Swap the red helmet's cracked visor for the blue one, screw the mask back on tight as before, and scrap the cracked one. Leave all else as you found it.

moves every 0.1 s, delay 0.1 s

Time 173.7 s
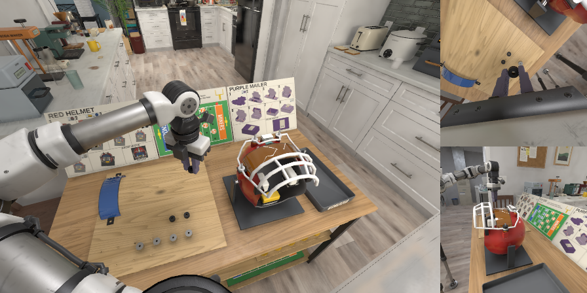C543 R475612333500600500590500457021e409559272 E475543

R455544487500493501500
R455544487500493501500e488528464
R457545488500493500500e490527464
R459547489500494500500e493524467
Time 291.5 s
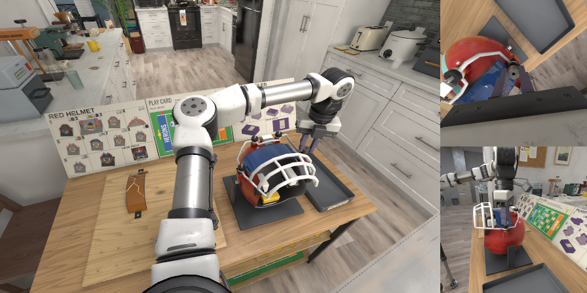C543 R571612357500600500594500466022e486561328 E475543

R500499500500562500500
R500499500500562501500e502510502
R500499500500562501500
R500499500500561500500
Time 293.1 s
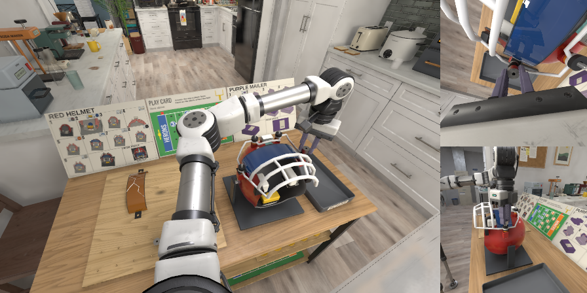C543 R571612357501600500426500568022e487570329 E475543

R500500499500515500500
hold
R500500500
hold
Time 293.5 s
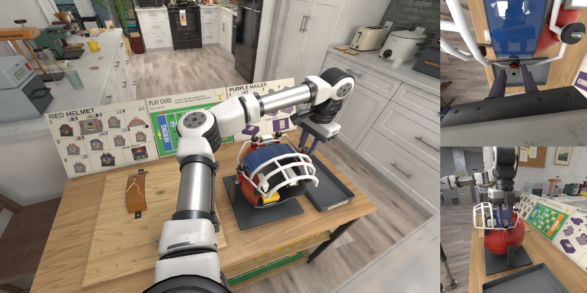C543 R571612357501600500453500588031e487571329 E475543

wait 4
R500501500
hold
hold
hold
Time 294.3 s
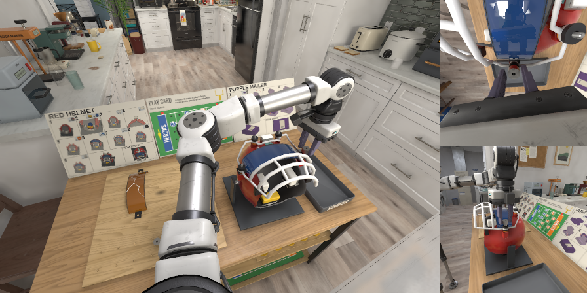C543 R571612357500600500453500588031e487571329 E475543

R499500500500476500500
R499500500500451500500
R500499500500439500500
R500499500500438500500e501499500
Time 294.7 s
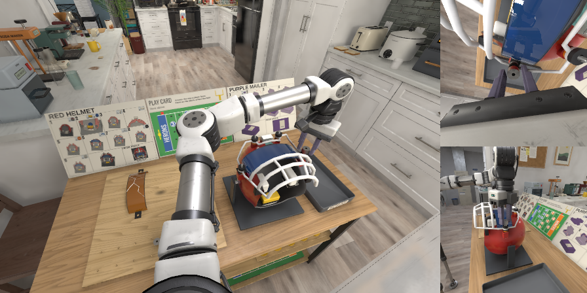C543 R571612357500600500420500560031e486570329 E475543

R500500500500438500500
R500500500500438500500
R500500501500439500500
R500500500500439500500
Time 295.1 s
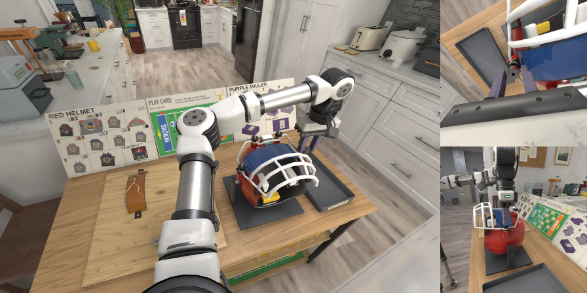C543 R571612357500600500403500475031e487569329 E475543

R500500500500438500500
R500500500500438500500
R500499500501438500500
R500500500501438500500e500498500
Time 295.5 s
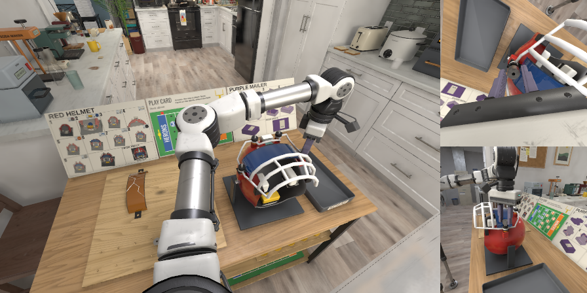C543 R571612357500600500457500410031e486566329 E475543

R500500500500439500500
R500500500500439499500
R500500500500438499500
R500500500500438500500
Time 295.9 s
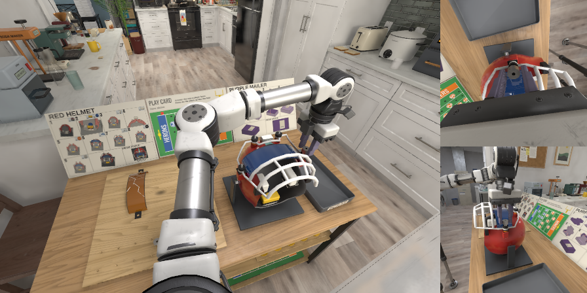C543 R571612357500600500543500410031e486565329 E475543

R500500500500438500500
R501500500501439500500
R500500500501439500500
R500499500500438500500
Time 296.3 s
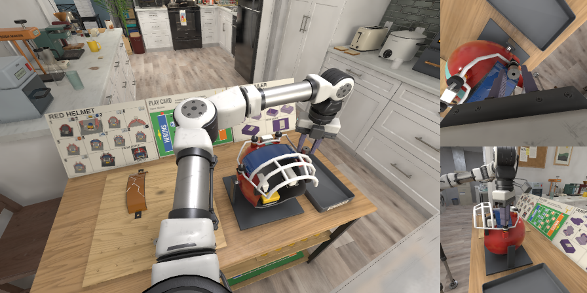C543 R571612357500600500597500476031e486562328 E475543

R500500500500438500500
R500500501500438500500
R500500500500439500500
R500499500500439500469
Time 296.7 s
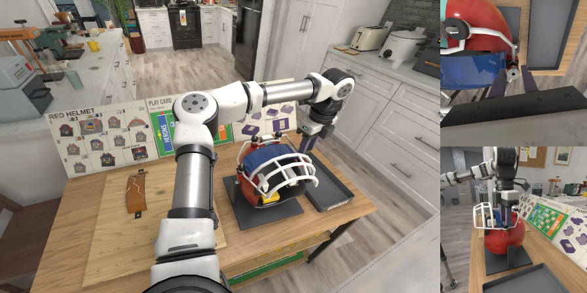C543 R571612357500600500580500560031e486558327 E475543

R500499500500438500500e499492497
R500500500500442500500
R500500500500463500500
R500500500500485500500
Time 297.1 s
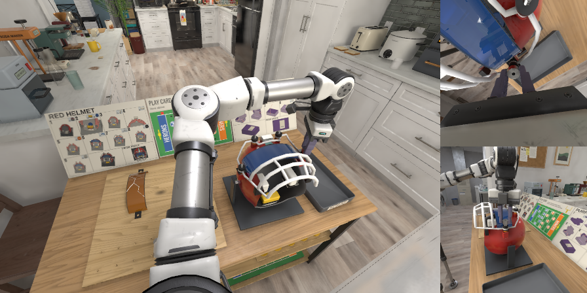C543 R571612357500600500510500599024e486554326 E475543

hold
hold
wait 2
R500500500500525500500
R500500500500550500500
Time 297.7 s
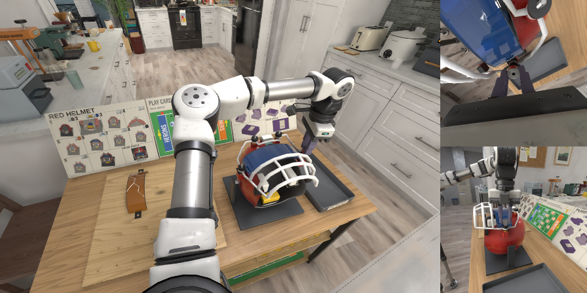C543 R571612357500600500504500600023e486554326 E475543

R500500500500561500500
R500500500500561500500
R500500500500561500500
R500500500500562500500
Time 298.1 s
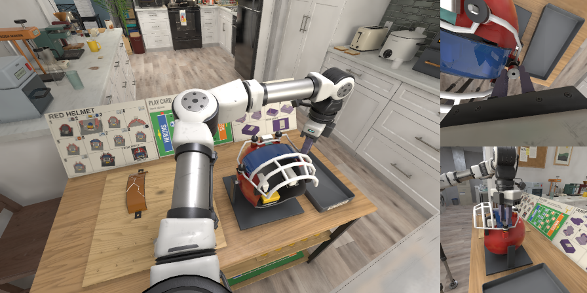C543 R571612357500600500573500568023e486557327 E475543

R500500500500562500500
R500500500500562500500
R500500500500562500500e501511503
R500500500500562500500
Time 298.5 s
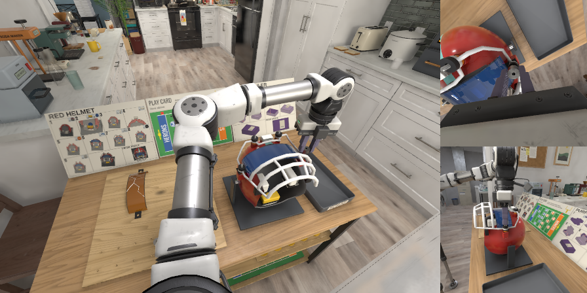C543 R571612357500600500599500487023e486560328 E475543

R500500500500561500500
R500500500500561501500
R500500500500562501500
R500500500500562500500
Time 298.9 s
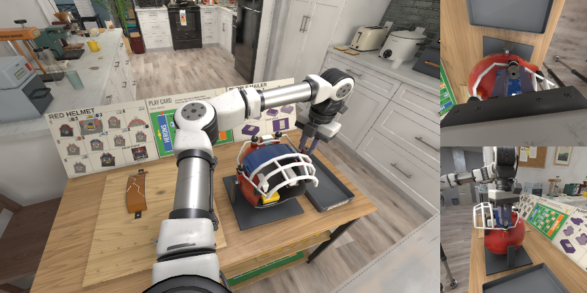C543 R571612357500600500553500415023e486564328 E475543

R500500500500562500500
R500500500500562500500
R500500500500562500500
R500500500500561501500e502508501
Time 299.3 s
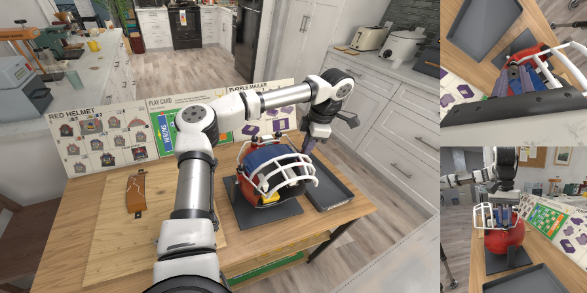C543 R571612357500600500467500405023e486566329 E475543

R500500500500561501500
R500500500499562500500
R500501500499562500500
R500501500500562501500
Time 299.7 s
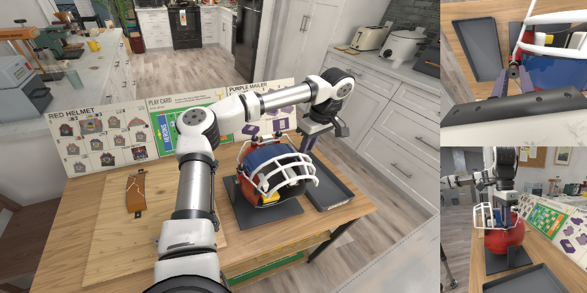C543 R571612357500600500406501465023e486569329 E475543

R500501500500562501500
R500501500500562500510
R500501500500562500508
R500501500500558501500
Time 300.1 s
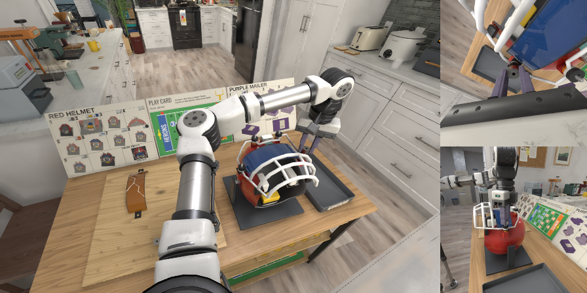C543 R571612357500600500414500550023e487570329 E475543

R500501500500537501500
R500500500500514500500
hold
R500500500500500500500
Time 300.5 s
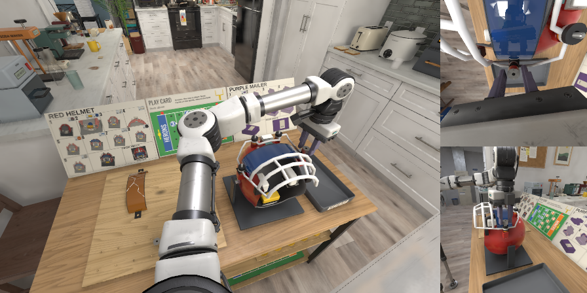C543 R571612357500600500453500588031e487570329 E475543

R500500500
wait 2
R500500500500475500500
R500500500500451500500e499502500
R500499500500439500500
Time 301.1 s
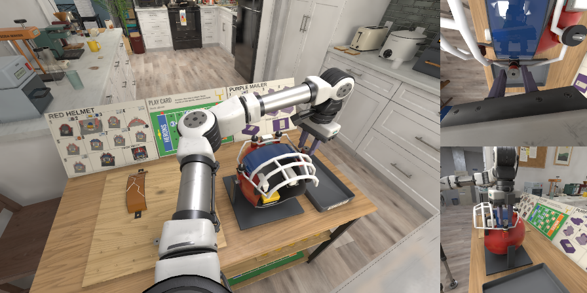C543 R571612357500600500443500582031e487570329 E475543

R500500500500439500500
R500500500500438500500
R500500500500438500500
R500499500501438500500
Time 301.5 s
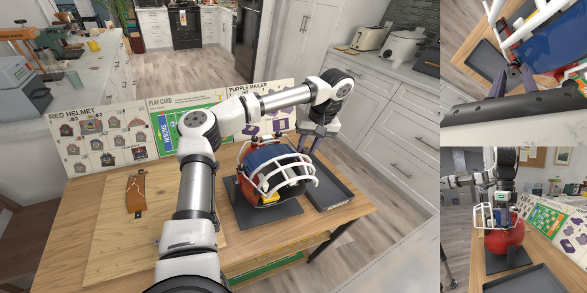C543 R571612357500600500400500509031e487570329 E475543

R500500500501439500500
R500500500500439500500
R500500500500438499500
R500500500500438500500
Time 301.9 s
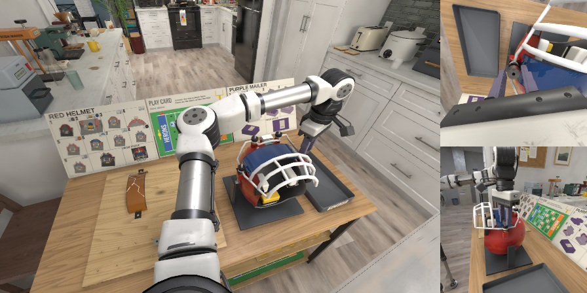C543 R571612357500600500430500429031e487567329 E475543

R500500500500438500500e498498499
R500500500500439500500
R500500500501439500500
R500500500501438500500
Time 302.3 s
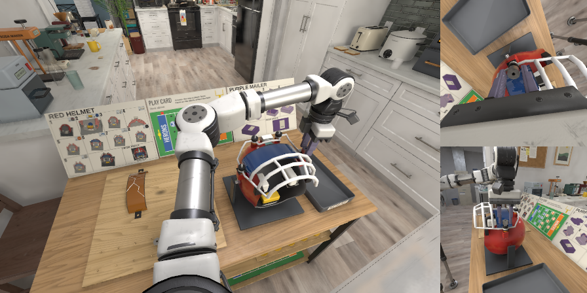C543 R571612357500600500522500402031e486565329 E475543

R500500500500438500500
R500500500500438499500
R500500500500438500500
R500499500500438500500
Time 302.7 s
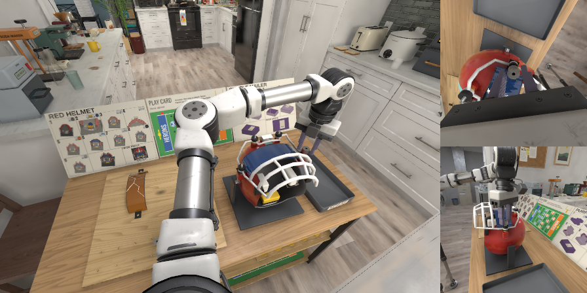C543 R571612357500600500584500446031e486563328 E475543

R500499500500439500500e500495499
R500500500501439500500
R500500500501438500500
R500500500500438500500
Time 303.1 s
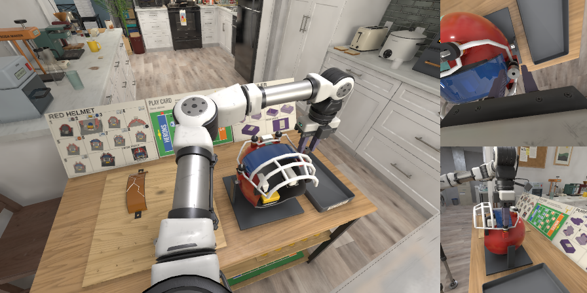C543 R571612357500600500595500530031e486560328 E475543

R500500500500439500469
R500500500500439500500
R500499500500442500500
R500500500500462500500
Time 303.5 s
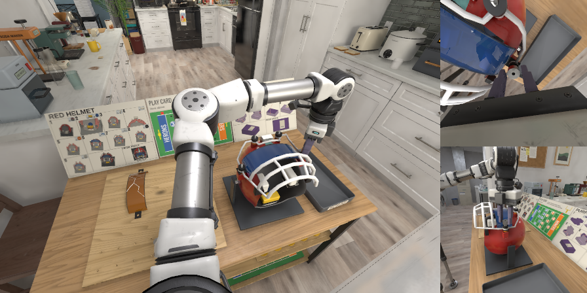C543 R571612357500600500537500593031e486555326 E475543

hold
R500499500500498500500
hold
hold
hold
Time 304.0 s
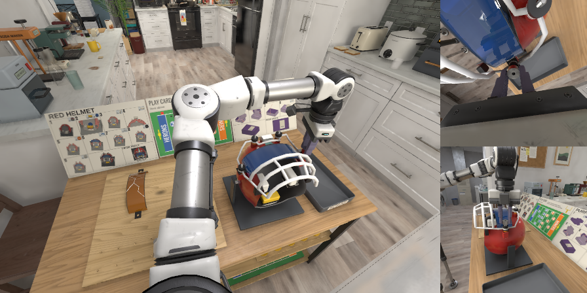C543 R571612357500600500505500600024e486554326 E475543

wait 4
R500498500500525500500
R500498500500550500500
R500499500500562500500
R500499500500562500500e500513504
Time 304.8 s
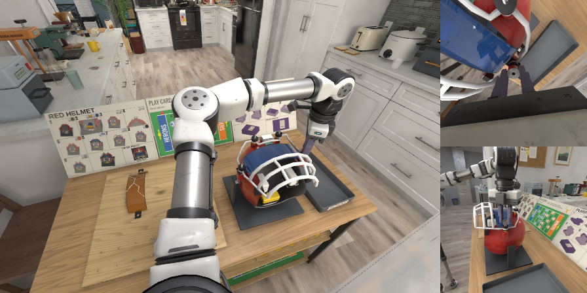C543 R571612356500600500548500588024e486555326 E475543

R500499500500562500500
R500499500500562500500
R500499500500563500500
R500499500500563500500
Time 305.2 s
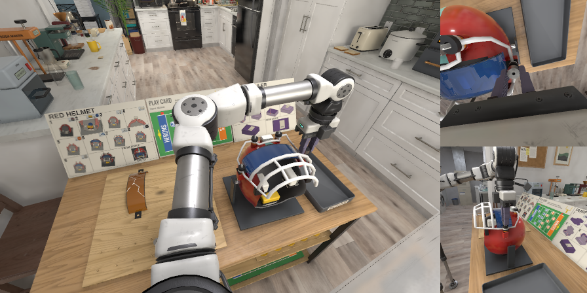C543 R571612357500600500598500518024e486560328 E475543

R500499500500563501500
R500499500500563501500
R500499500500563501500
R500499500499562500500
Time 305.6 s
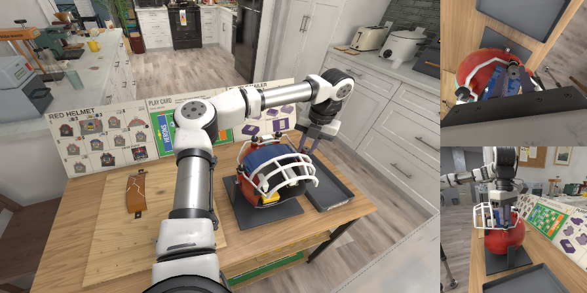C543 R571612357500600500575500434024e486563328 E475543

R500499500499562500500
R500499500500561500500e502510502
R500499500500553500500
R500499500500543500500
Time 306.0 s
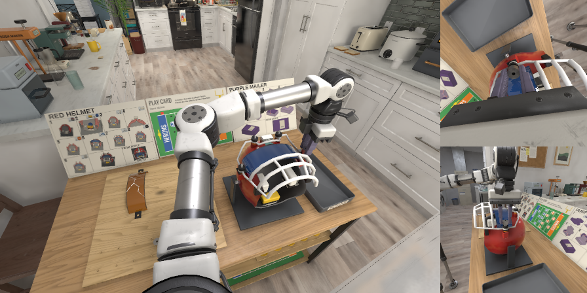C543 R571612357500600500498500400024e486566329 E475543

R500499500500537500500
R500499500500536500500
R500499500500536500500
R500499500500536500500
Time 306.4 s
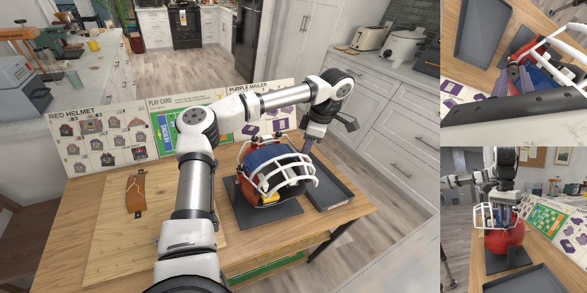C543 R571612357500600500446500416024e486568329 E475543

R500499500500536500500
R500499500500537500500
R500499500500537500500
R500499500500536500500
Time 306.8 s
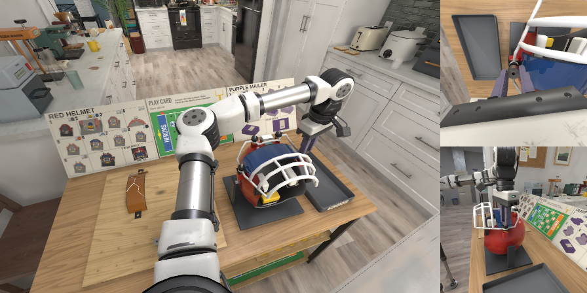C543 R571612357500600500411500454024e486568329 E475543

R500499500500536500500
R500499500500535500500
R500499500500527501500
R500499499500518501500
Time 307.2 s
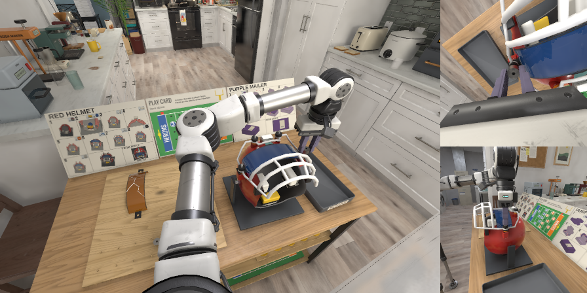C543 R571612357500600500400500502023e486569329 E475543

R500499499500513500500
R500499499500512500500
R500499500500512500500
R500500500500499500500
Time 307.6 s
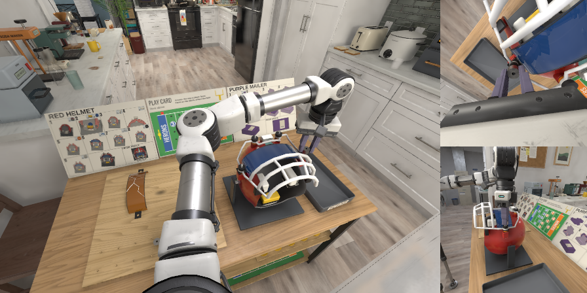C543 R571612357500600500403500522022e487569329 E475543

R500500500500494500500
hold
hold
hold
R500500500500506500500
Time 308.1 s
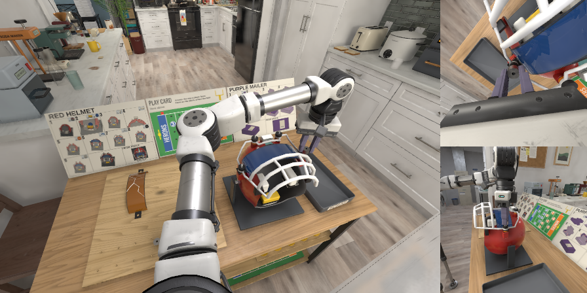C543 R571612357500600500402500518022e487569329 E475543

R500500500500513500500
R500500500500517500500
R500500500500517500500
R500500500500511500500
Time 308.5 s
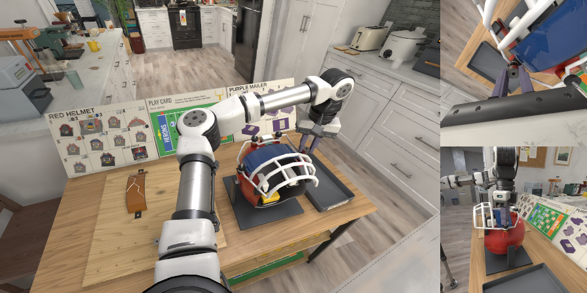C543 R571612357500600500405500531022e487569329 E475543

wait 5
R500501500
hold
hold
R500501500500508500500
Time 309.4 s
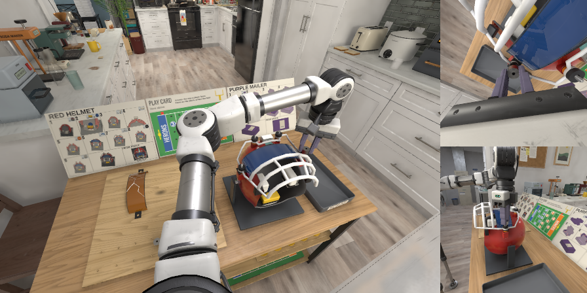C543 R571612357500600500408500540022e487570329 E475543

R500501500499514500500
R500501500499517500500
R500501500500517500500
R500501500500512500500
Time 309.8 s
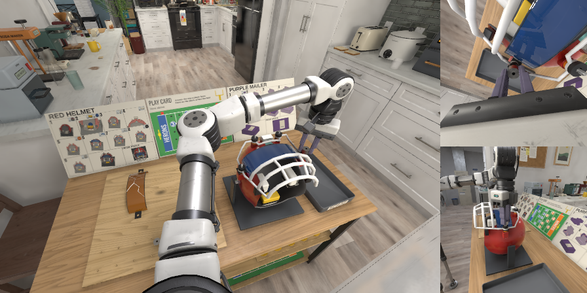C543 R571612357500600500415500553022e487570329 E475543

hold
hold
R500501500500501500512
hold
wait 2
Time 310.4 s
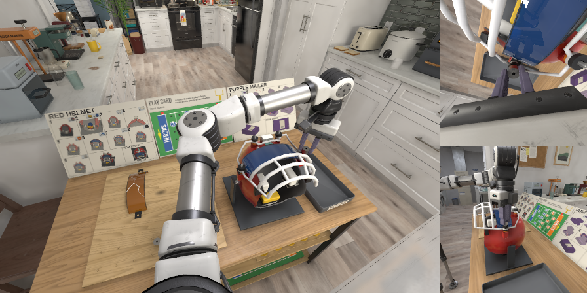C543 R571612357500600500421500561022e487570329 E475543

hold
hold
hold
hold
R500489500
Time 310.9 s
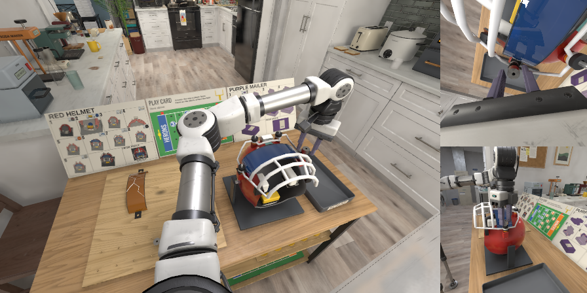C543 R571612357500600500421500561034e487570329 E475543

R500476500e501481497
R499460499e501467494
R495452498500497500500
R478458494500486500500
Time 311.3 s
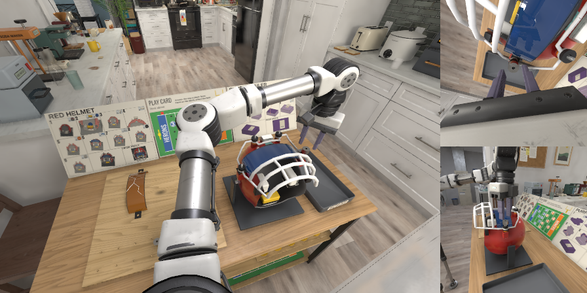C543 R571604357500600500421500561034e487563328 E475543

R458474491500474500500
R444489489500466500500
R439498487500462500500
R438502485500461500500
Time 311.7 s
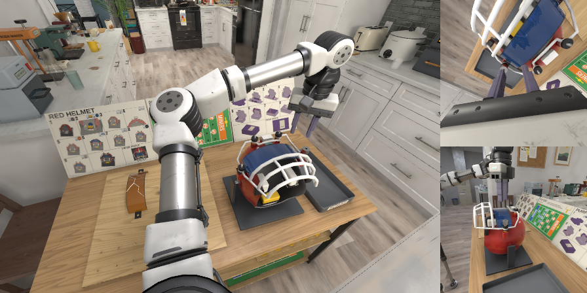C543 R553591353500600501404500527034e467555323 E475543

R438503485499461500500
R438503485499460500500
R438504485499460500500
R438505484499459500500
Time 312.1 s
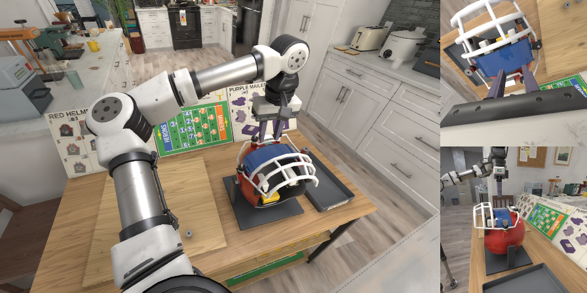C543 R531592347500600501402501479034e449553315 E475543

R438508483499457500506
R441514482500453500500
R445521480500450501500
R453528478499448500500
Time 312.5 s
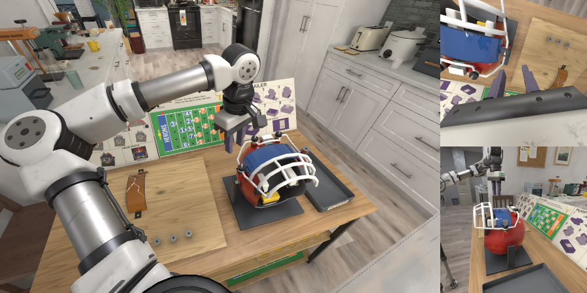C543 R506596341501600501433501426036e428552298 E475543

R460534477499446500500
R467539477500446500500
R472542477500446500500
R476545476500445500500
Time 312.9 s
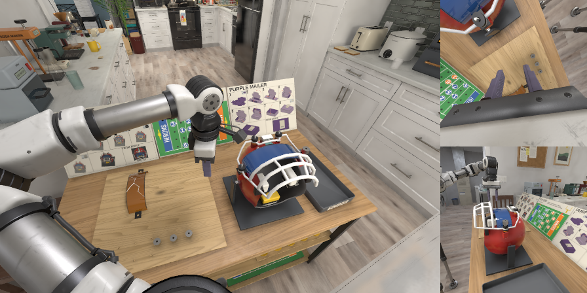C543 R489609331500600500503500400040e415552280 E475543

R477546476500445500500
R478547476500445500500
R479548476500446500500
R480551477500449500500
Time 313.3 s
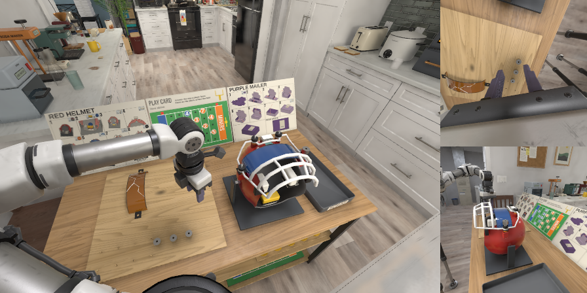C543 R479628321500600500573500432040e409553267 E475543

R482554480501455500500
R487555486501468500500
R493552492500483500500
R498540497500493500500
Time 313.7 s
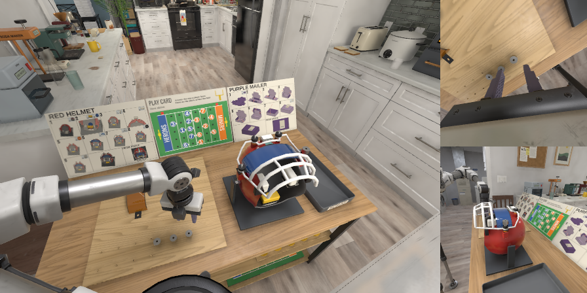C543 R472650313500600500599500488040e406559261 E475543

R499527499500498501500
R500513500
R500504500
hold
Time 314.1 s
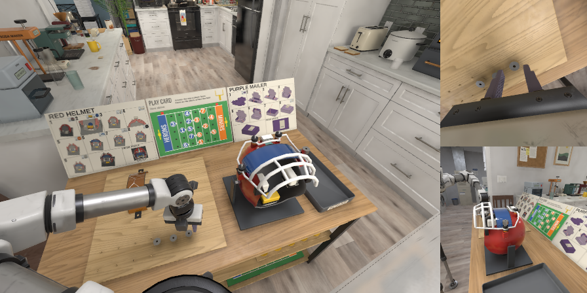C543 R471663312500600500600500494040e405567264 E475543

hold
R500509499
R500519499
R500523498
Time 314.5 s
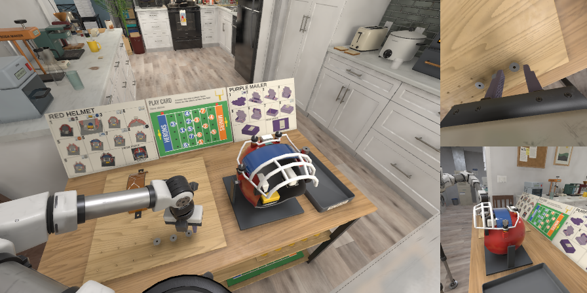C543 R471665312500600500600500494040e405568265 E475543

R500520499
R500512499
hold
hold
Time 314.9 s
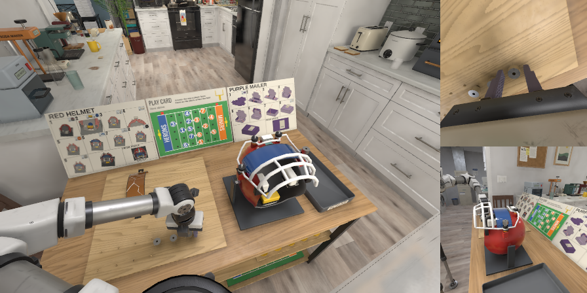C543 R471672312500600500600500494040e405573266 E475543

R500500500500500500460
hold
hold
hold
hold
